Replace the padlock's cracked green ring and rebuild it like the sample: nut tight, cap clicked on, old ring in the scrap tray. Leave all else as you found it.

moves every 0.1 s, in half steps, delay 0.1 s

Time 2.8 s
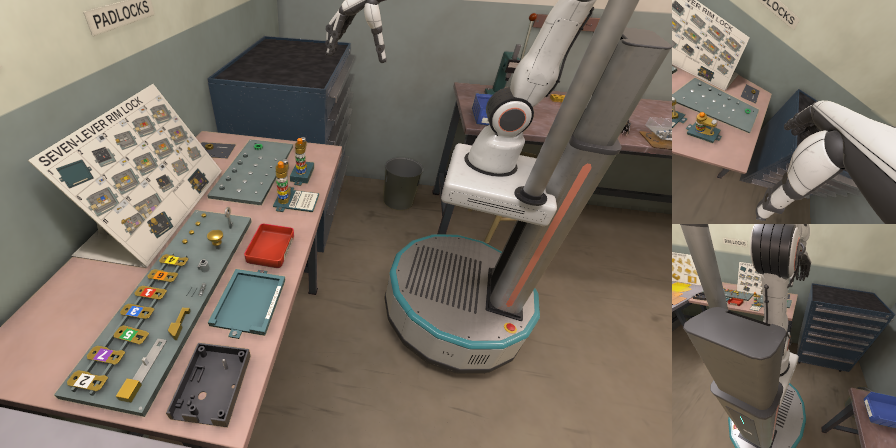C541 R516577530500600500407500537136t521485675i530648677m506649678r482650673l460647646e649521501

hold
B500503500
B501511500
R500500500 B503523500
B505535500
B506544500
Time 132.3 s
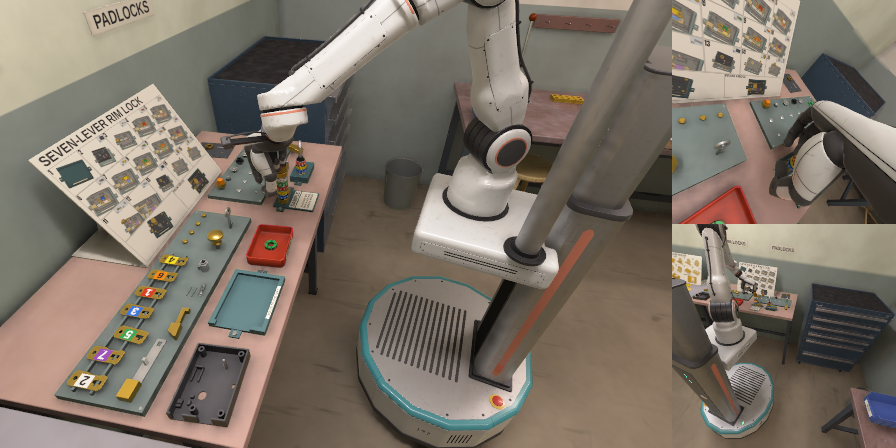C541 R454635441501600499456501590016t524540655i525594657m509561605r486557594l469555585e560516430

R483502604
R480504603
R480506603502502502500
R480512603
R480518603
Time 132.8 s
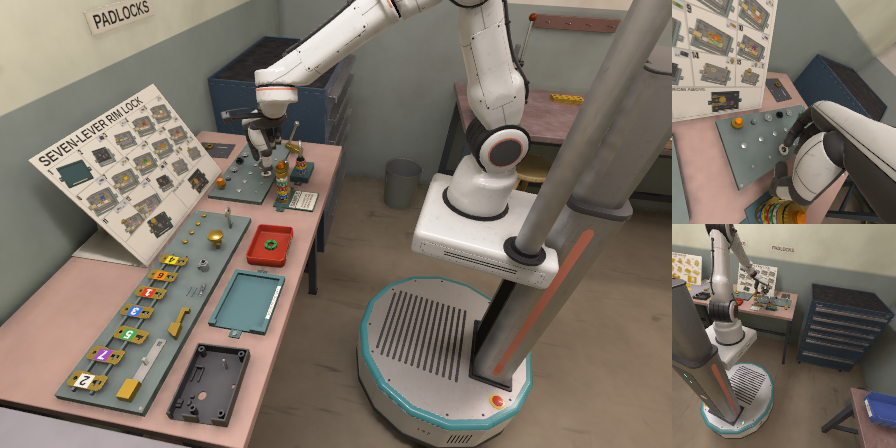C541 R448636469501600499457501590016t524540655i525594657m509561605r486557594l469555585e554518438

R482522600
R482522600502502502500
R480522599
R480522601
R480522601
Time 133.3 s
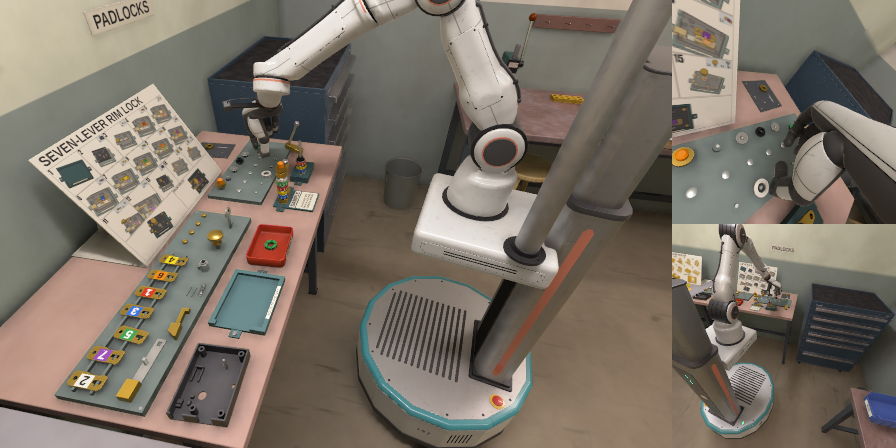C541 R442642497501600499457502590016t524540655i525594657m509561605r486557594l469555585e545525449

R481522596
R482520590
R486516575503502504500
R490512552
R495506529
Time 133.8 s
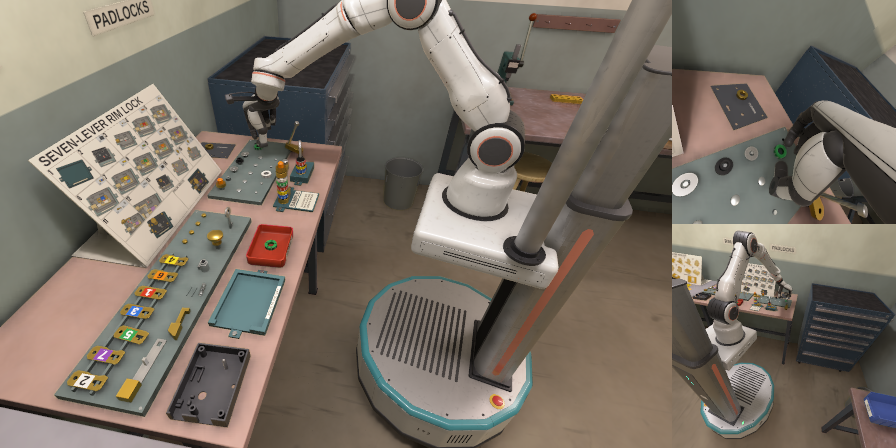C541 R437648521501600499458501591016t524540655i525594657m509561605r486557594l469555585e539532459

R498502511
hold
R500498498
hold
hold
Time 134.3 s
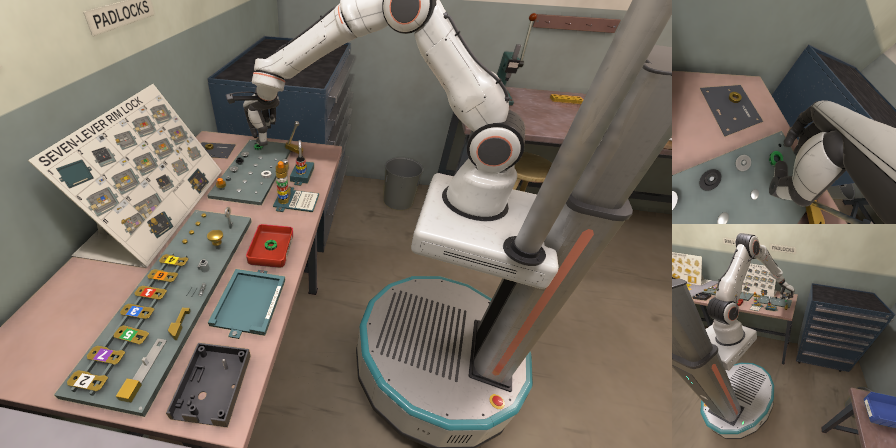C541 R437648524500600500458500591016t524540655i525594657m509561605r486557594l469555585e538533460

hold
hold
R502514498
R500526498
R500528498
R500520500
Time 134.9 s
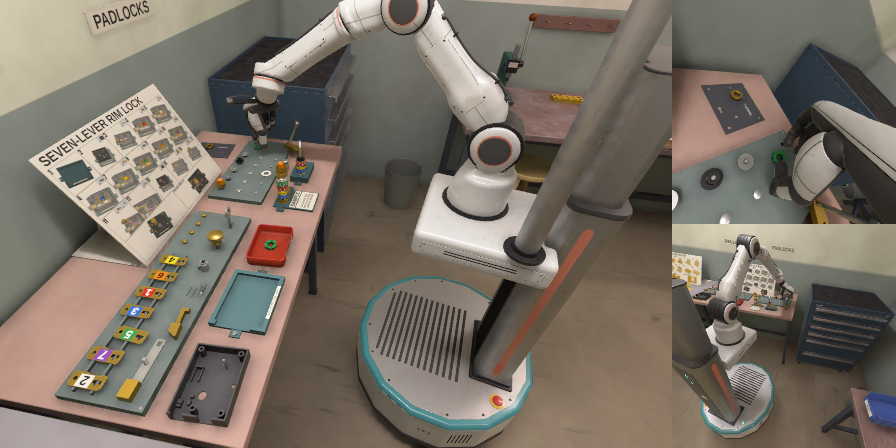C541 R436652523500600500458500591016t524540655i525594657m509561605r486557594l469555585e536535460

R502510500500500500500
hold
hold
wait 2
Rt500505500i500494500
Rt501511500i501489500
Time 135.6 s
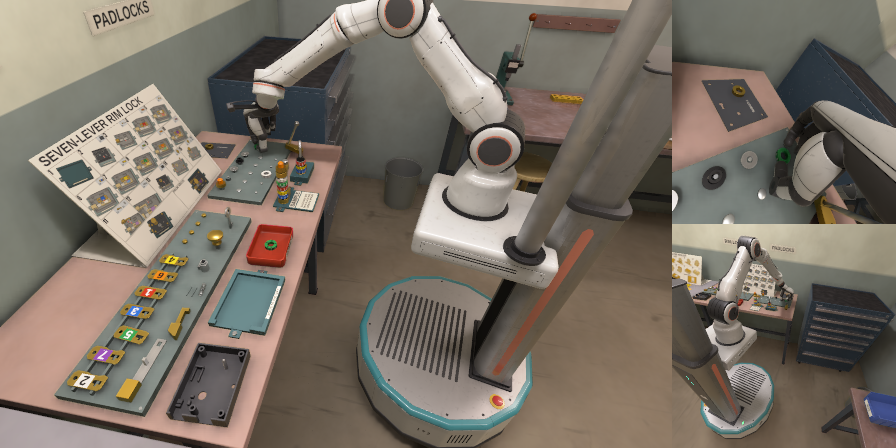C541 R436655523500600500458500591012t524543655i525590657m509561605r486557594l469555585e536536460

Rt501501499i500499499m500500499r500500499
Rt500502498i500498498m500500496r500500496l501501497
Rt500503498m500499495l501501496
Ri500497499m500500495r499500496l501501496
Ri501496499m500500495r499500496l501501496
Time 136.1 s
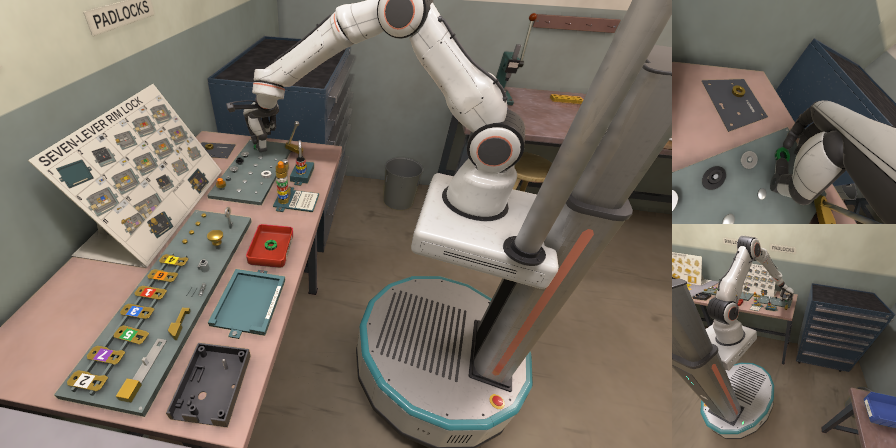C541 R436655523500600500458500591009t524545654i525589656m509561599r486557589l470557580e536536460

Rt501504499m500500495r500500496
Rm500500496r500501496l500501497
Rm500500496r500501496l500501497
Rm500500496r500501496l500501497
Rm500501496r500501496l500501497
